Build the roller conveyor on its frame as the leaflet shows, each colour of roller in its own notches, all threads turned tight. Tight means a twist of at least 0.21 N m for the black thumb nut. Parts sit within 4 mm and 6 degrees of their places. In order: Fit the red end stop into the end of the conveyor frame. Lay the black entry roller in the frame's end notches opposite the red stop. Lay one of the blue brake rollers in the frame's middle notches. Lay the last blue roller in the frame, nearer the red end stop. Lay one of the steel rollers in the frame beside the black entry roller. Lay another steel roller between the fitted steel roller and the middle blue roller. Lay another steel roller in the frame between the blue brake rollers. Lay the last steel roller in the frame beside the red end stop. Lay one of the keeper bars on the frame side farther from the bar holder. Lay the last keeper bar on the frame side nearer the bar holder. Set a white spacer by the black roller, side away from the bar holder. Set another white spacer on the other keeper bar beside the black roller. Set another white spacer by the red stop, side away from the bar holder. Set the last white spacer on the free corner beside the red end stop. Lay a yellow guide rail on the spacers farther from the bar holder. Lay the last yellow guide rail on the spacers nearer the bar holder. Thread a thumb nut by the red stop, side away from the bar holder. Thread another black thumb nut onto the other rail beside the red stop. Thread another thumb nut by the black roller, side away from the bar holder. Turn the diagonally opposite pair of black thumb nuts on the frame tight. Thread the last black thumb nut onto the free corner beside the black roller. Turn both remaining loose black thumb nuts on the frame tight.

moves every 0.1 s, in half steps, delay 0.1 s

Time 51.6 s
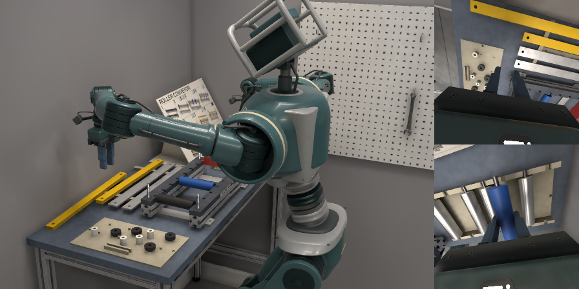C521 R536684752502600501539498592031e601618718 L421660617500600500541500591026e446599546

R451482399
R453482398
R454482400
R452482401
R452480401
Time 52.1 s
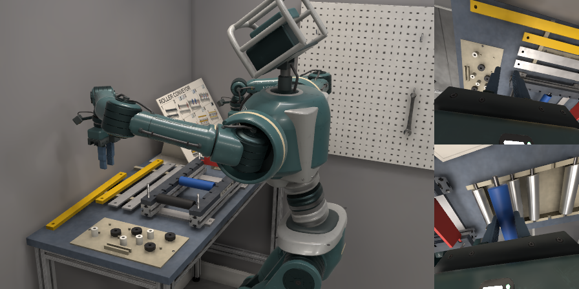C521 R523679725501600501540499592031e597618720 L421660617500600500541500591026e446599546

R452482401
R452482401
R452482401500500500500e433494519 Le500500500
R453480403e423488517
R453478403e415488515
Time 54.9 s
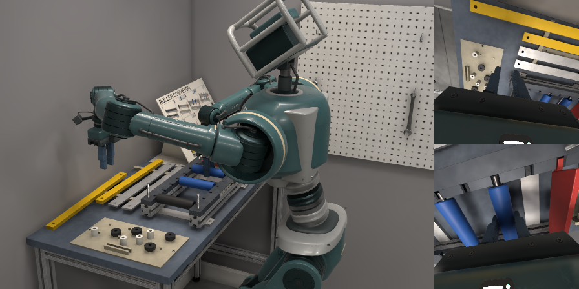C521 R498691671500600500540499592031e551624723 L421660617500600500541500591026e446599546

R502510499
R500506500
hold
hold
R500500500
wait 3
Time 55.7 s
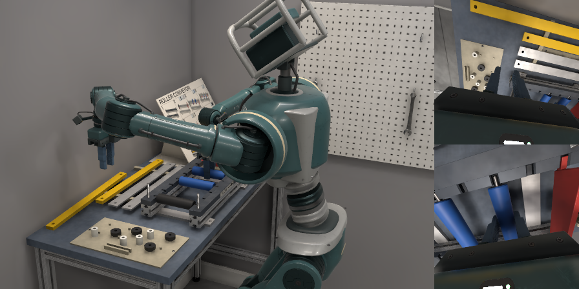C521 R498693671501600500540499592031e551625723 L421660617500600500541500591026e446599546

R500500500500500500510
R500500500500500500507
hold
hold
R500492500
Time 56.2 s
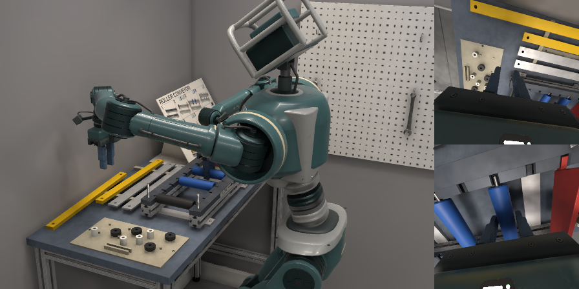C521 R498693671501600500540499592038e551625723 L421660617500600500541500591026e446599546

R498470501
R500448504
R506432515
R516434532
R526454556
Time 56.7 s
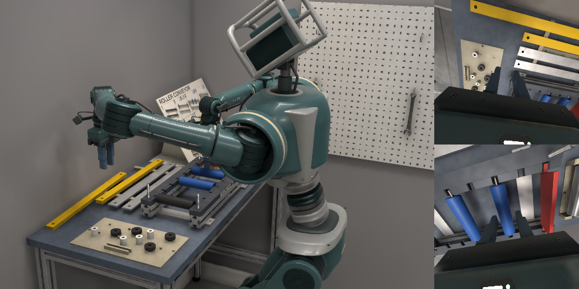C521 R499679675500600500540499592038e555620725 L421660617500600500541500591026e446599546

R537478575
R545492589
R548496595
R549498597
R549504597
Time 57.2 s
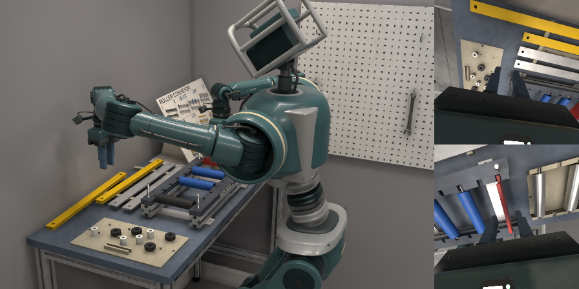C521 R509676696501600500540500592038e576619725 L421660617500600500541500591026e446599546

R546518591502498499500
R539532579
R526548552
R515552528
R506542511
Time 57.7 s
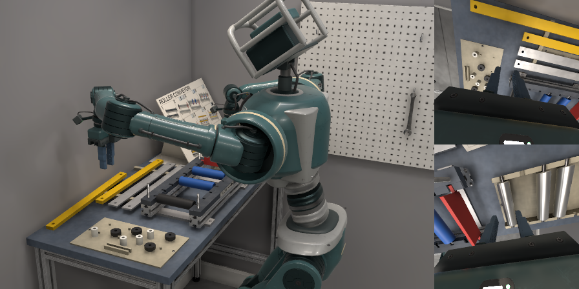C521 R519684715501600501539499592038e593619722 L421660617500600500541500591026e446599546

R502526504
R500512500
R499504498
hold
hold
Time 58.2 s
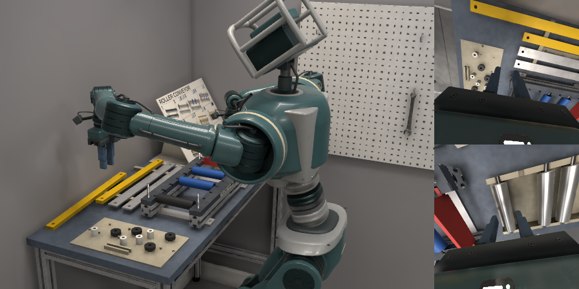C521 R520689716501600501539499592038e593619722 L421660617500600500541500591026e446599546

hold
R500518500
R499538498498502501500
R499546498
R498544501
R498534501
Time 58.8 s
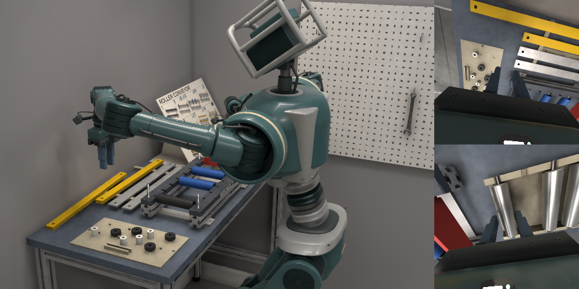C521 R520695716501600500540500592038e591620722 L421660617500600500541500591026e446599546

R500524500
R500512500
hold
hold
R500500500
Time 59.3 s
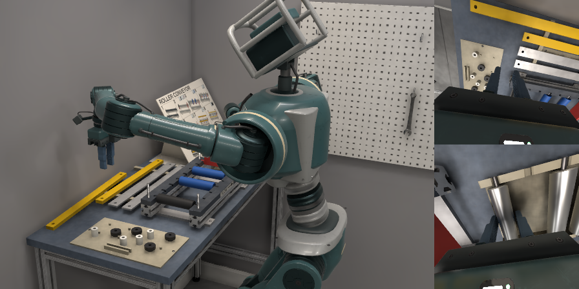C521 R519701716501600500540500592038e590621722 L421660617500600500541500591026e446599546

hold
hold
R500500500500500500462
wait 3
R500488500
R500464500
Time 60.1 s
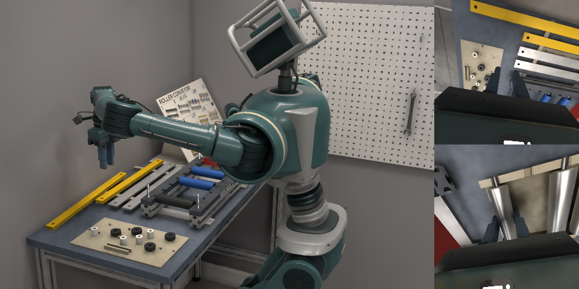C521 R520701716501600500540499592031e590621722 L421660617500600500541500591026e446599546

R498434501
R500410500
R494400489
R486400474
R475420450
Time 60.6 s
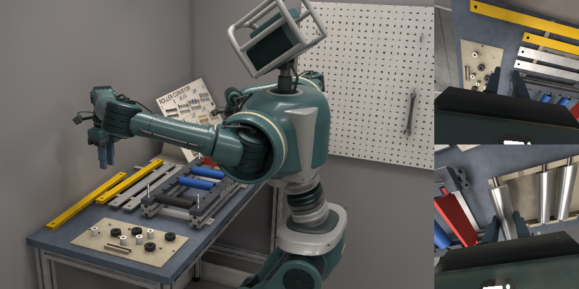C521 R518680714500600500540500592031e592619722 L421660617500600500541500591026e446599546

R464452426e447490516 Le500500500
R455482411
R452502405
R454514400500500500500
R455516402
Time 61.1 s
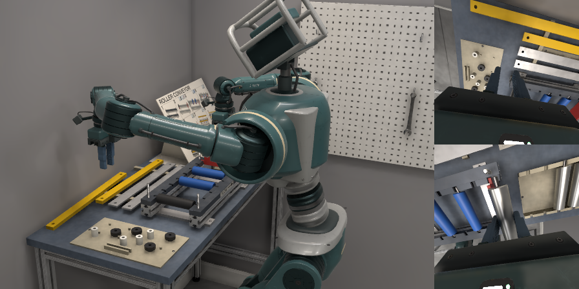C521 R508672693501600501540499592031e573617726 L421660617500600500541500591026e446599546

R453516403
R453516403e385502490
R453516403e384500480
R453514403
R453516403
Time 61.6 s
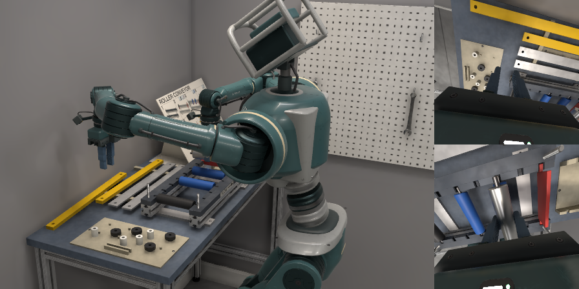C521 R496677666500600501540499592031e542619721 L421660617500600500541500591026e446600546

R453516403
R455514406
R460512415
R465510428
R474508444
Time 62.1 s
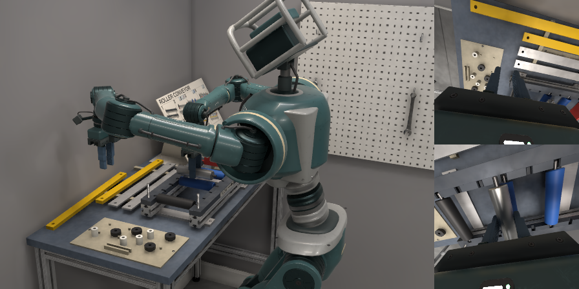C521 R484681642500600501540499592031e517622707 L421660617500600500541500591026e446599546

R478508453
R478510455e464504463
R479514457e466504464
R480516461e471504468
R485516469
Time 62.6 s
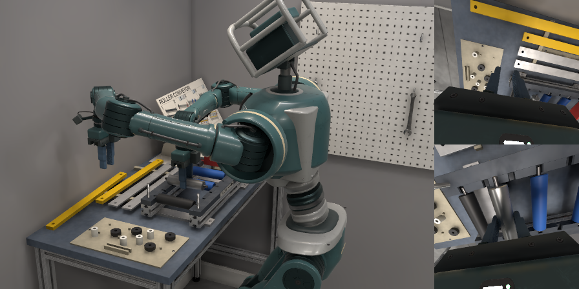C521 R478685629500600501540499592031e508624697 L421660617500600500541500591026e446600546

R493512483
R499508494
R500504500
R498502501
hold
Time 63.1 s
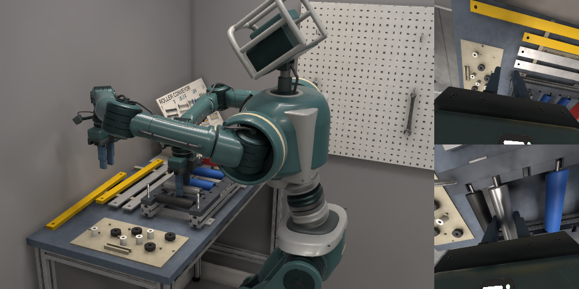C521 R477687626500600500540500592031e506625695 L421660617500600500541500591026e446600546

hold
hold
R500500500
R502504499
R502508499
R502510499
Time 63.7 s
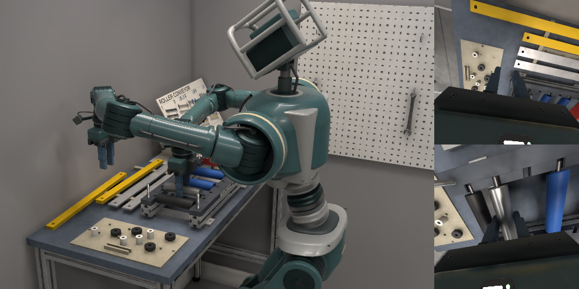C521 R477688626500600500540500592031e506626695 L421660617500600500541500591026e446600546

R500510500
R500510500
R500510500
R500508500
R500508500
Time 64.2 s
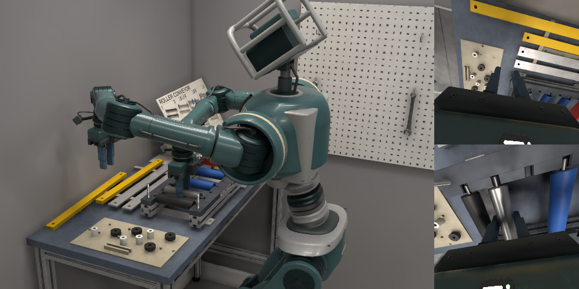C521 R477691626500600500540500592031e506627695 L421660617500600500541500591026e446600546

R500508500
R500508500
hold
hold
R500500500
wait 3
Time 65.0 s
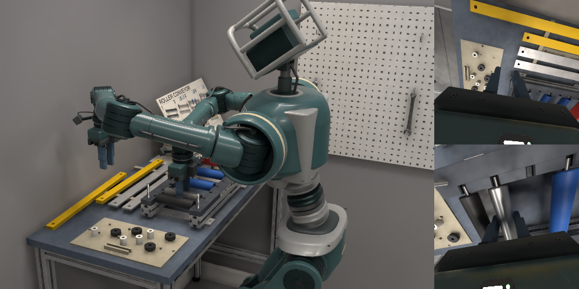C521 R477692626500600500540500592031e506628694 L421660617500600500541500591026e446600546

R500500500500500500510
R500500500500500500507
hold
hold
R500498500
R500482500
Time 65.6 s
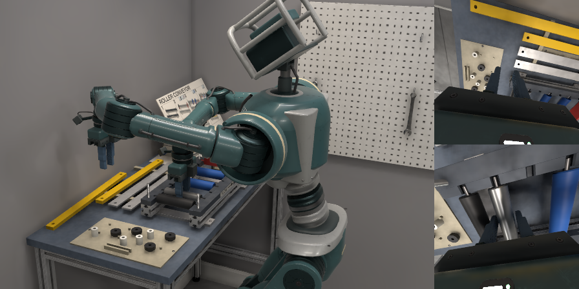C521 R477692626500600500540500592038e506628694 L421660617500600500541500591026e446600546

R500458500
R503436510501500502500
R511428524
R522444547
R532470571
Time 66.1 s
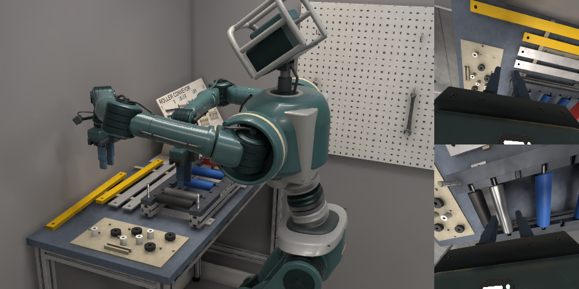C521 R478679629499600501540500592038e508622697 L421660617500600500541500591026e446600546

R542490589
R547496597
R548500599
R550500598
R549500601e613494552
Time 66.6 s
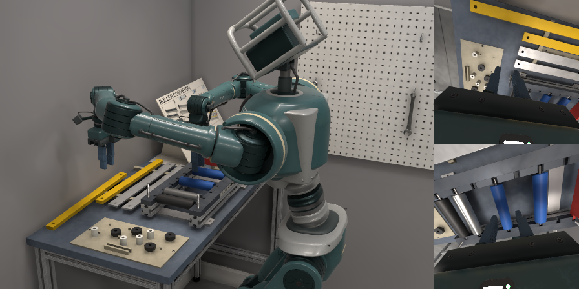C521 R490676654499600500540500592038e528620715 L421660617500600500541500591026e446600546

R549500601e616492541
R548500599e618496531
R548500599e618498519
R549498601
R549498601
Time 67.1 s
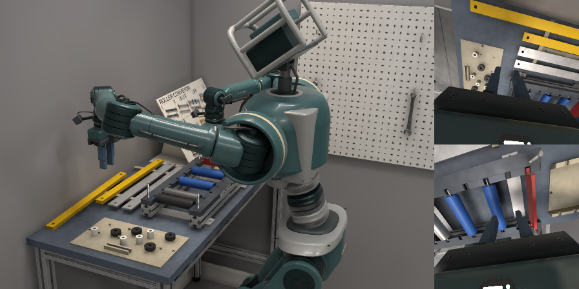C521 R504676684500600500540500592038e566619726 L421660617500600500541500591026e446600546

R548500599
R546500600
R546498600
R548498599
R549500601
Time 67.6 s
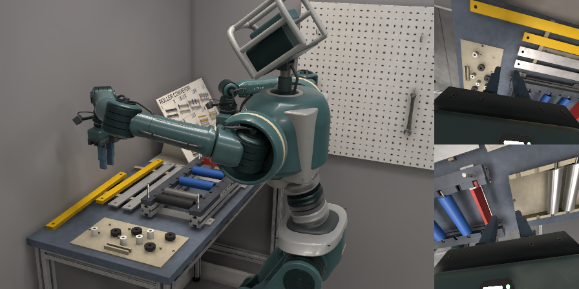C521 R517676710500600501540500592038e591619722 L421660617500600500541500591026e446600546

R549500601
R547510597
R544524592
R532542571
R521554546
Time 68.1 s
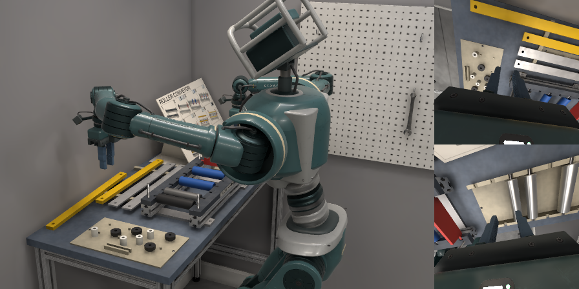C521 R528681735500600500540499592038e601618718 L421660617500600500541500591026e446600546

R509550520
R503534505
R500518500
R500510500
R500504500499500498500
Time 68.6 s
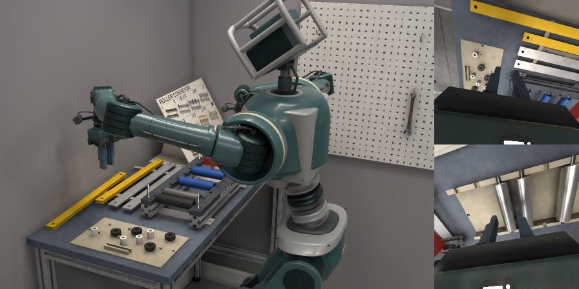C521 R530689738501600501540499592038e601618718 L421660617500600500541500591026e446600546

hold
R500500500500500500500
R500500500
hold
R500514500
